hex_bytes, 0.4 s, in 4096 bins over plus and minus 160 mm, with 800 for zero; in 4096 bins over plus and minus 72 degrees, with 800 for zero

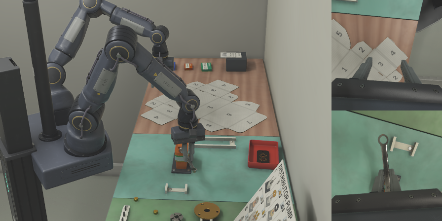R 53 949 1515, 0 100 0, -97 0 -23, 11. L -44 868 1982, 0 100 0, -100 0 10, 65. Base. Camera 1911, -1 45 89, 100 3 0

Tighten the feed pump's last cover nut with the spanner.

7C7812802800800800FFB800800800800800800689800800800
